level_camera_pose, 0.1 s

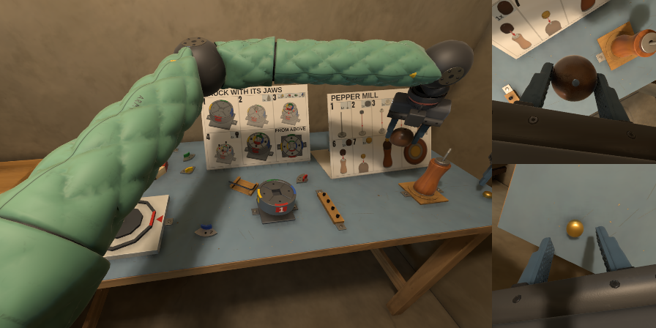R 791 454 498, 0 100 0, -80 1 60, 55. L 436 290 524, 18 94 28, 84 0 -54, 53. Base. Head 12 36. Camera 1354, 0 59 81, 100 1 0
R698613374500600500420501560055 L609572381518594528584500446053 B500500500 E500500

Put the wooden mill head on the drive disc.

L624570380520594529583500444043
